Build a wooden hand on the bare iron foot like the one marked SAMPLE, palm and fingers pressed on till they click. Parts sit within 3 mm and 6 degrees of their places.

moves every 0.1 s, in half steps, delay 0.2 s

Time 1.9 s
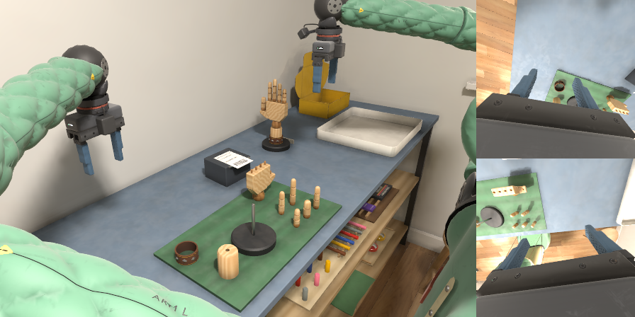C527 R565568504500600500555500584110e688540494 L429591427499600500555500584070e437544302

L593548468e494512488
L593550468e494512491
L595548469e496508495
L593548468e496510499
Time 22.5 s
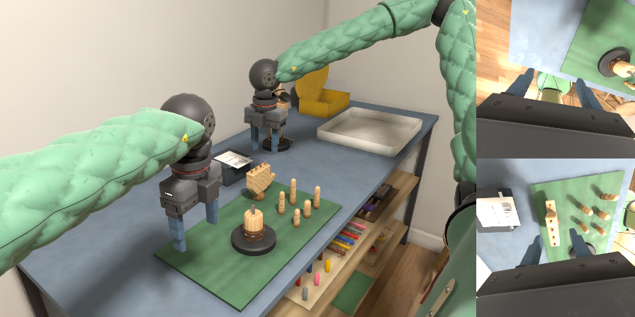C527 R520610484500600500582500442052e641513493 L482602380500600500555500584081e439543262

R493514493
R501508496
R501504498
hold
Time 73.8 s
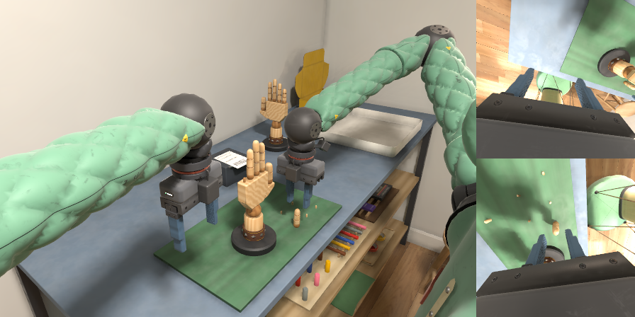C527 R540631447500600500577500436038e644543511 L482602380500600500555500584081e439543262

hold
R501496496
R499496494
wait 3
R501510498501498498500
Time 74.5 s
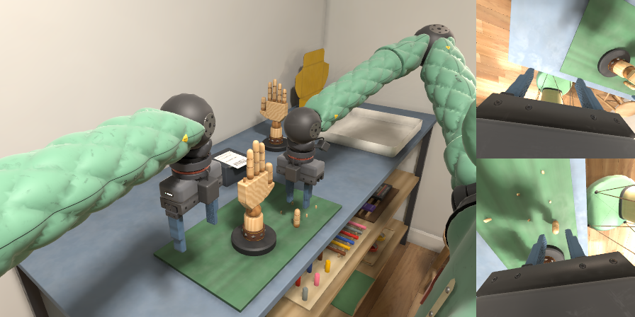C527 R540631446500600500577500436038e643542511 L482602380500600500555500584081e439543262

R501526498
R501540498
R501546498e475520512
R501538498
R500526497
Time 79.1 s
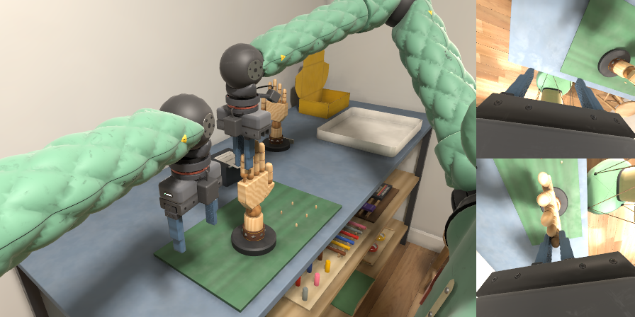C527 R505591425500600501578500437015e610512492 L482602380500600500555500584081e439543262

R503498500
hold
hold
R502498501
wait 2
R501500498
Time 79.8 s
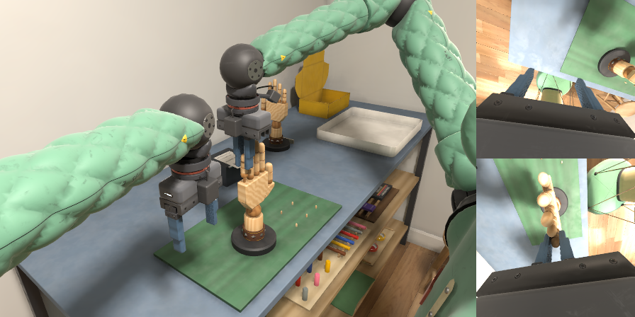C527 R505591426500600501578501437015e610512492 L482602380500600500555500584081e439543262

hold
R503504500
R503506500
R503510500
R503510500
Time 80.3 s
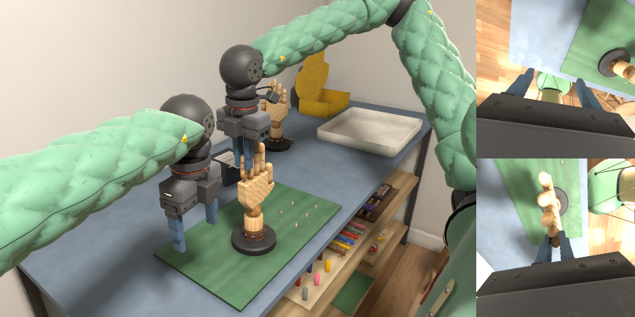C527 R505592426500600501578501437015e609513492 L482603380500600500555500584081e439543262

R501514498
R501514498
R501514498
R502516497
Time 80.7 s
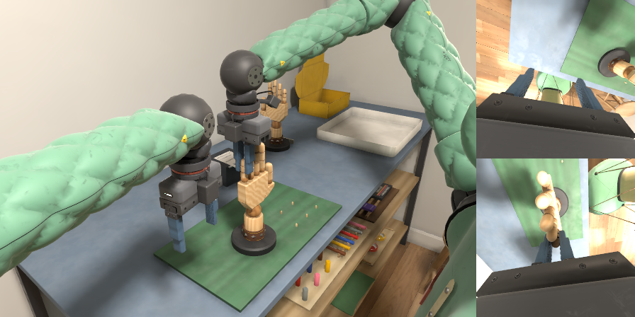C527 R505595426500600501578500437015e609513492 L482603380500600500555500584081e439543262

hold
hold
R503504500e489516509
R503494500e491512509
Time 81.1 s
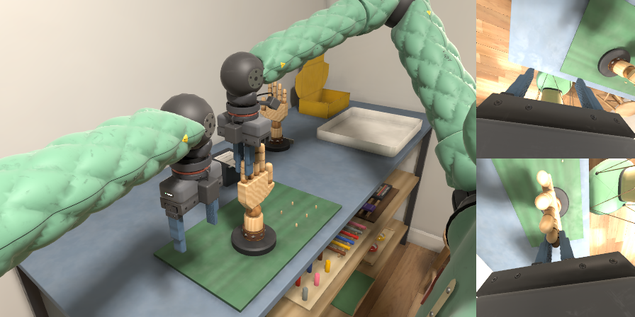C527 R505595426500600501578501437015e608513492 L482602380500600500555500584081e439543262

R501492498e492508504
R502492497e492502501
Re492502501
hold
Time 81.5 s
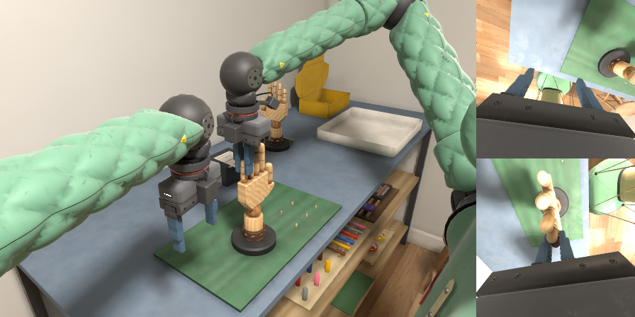C527 R505595426500600501578500437015e609514493 L482603380500600500555500584081e439543262

R501492498498498499517
hold
R502492497500500500500
R503498500
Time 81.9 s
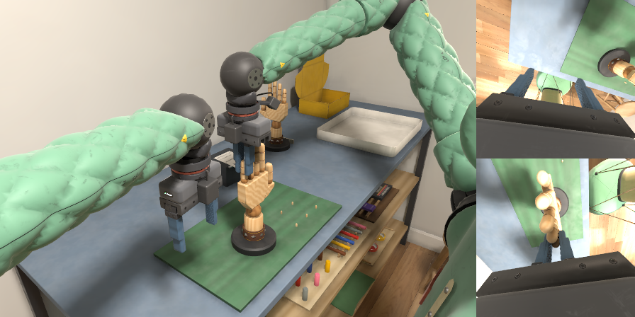C527 R505595426500600501578500437021e609514493 L482602380500600500555500584081e439543262

R503496500500500500508
R502482501
R503462500
R508436499
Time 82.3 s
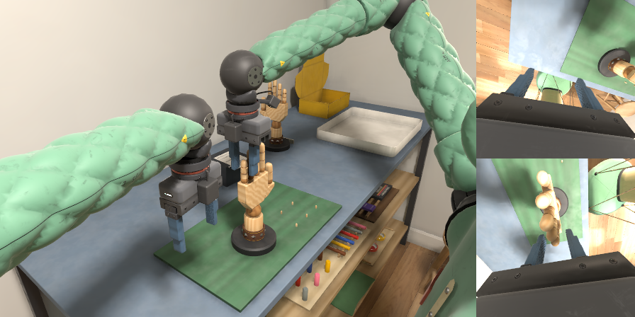C527 R505594426500600501578500437040e609514493 L482602380500600500555500584081e439543262

R517420500
R537426499e534494500
R558442497e548504509
R578456494e561508511
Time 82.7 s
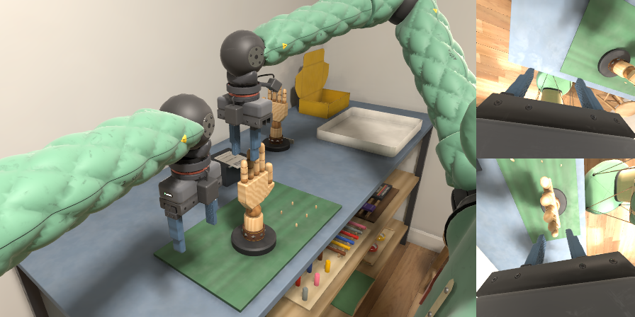C527 R506583426500600500578500437040e613511490 L482603380500600500555500584081e439543262

R590464490e569508509
R594474488e570514512
R590484490e564518513
R571498493e547520513
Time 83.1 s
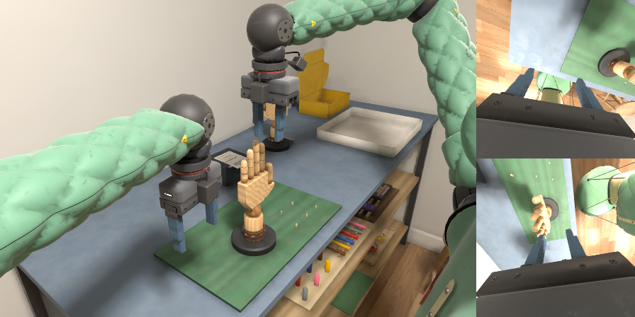C527 R521573425500600500578500437040e627511492 L482603380500600500555500584081e439543262

R547506496
R521506498
hold
hold
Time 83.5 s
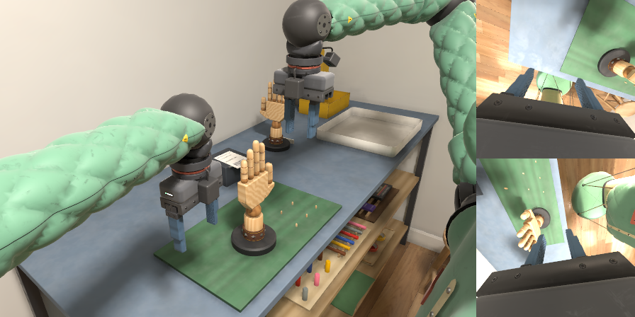C527 R535572424500600500578501437040e639515494 L482602380500600500555500584081e439543262

hold
hold
hold
hold
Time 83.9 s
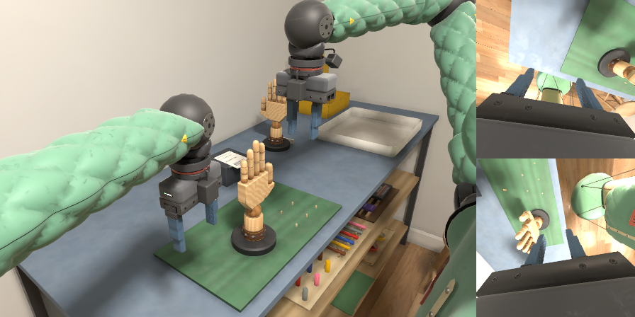C527 R536573424500600500578500437040e640515494 L482603380500600500555500584081e439543262

hold
hold
hold
hold
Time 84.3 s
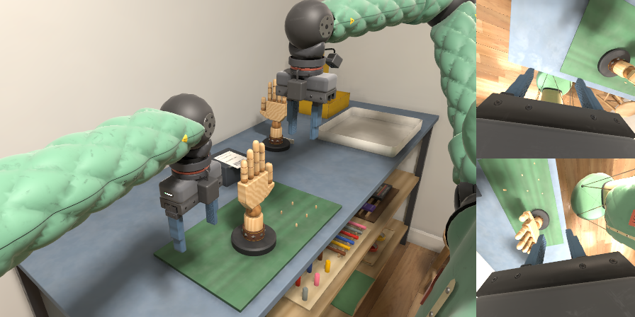C527 R536573424500600500578500437040e640515494 L482602380500600500555500584081e439543262

hold
hold
hold
hold
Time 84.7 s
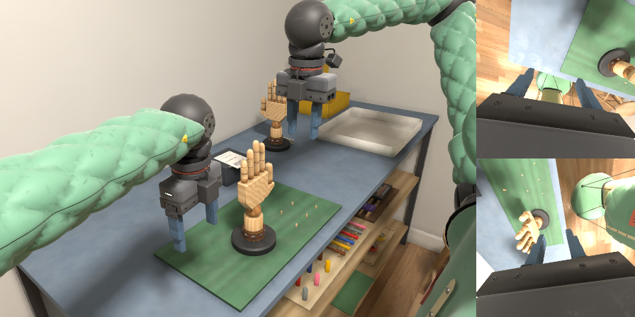C527 R536573424500600500578500437040e640515494 L482602380500600500555500584081e439543262

done
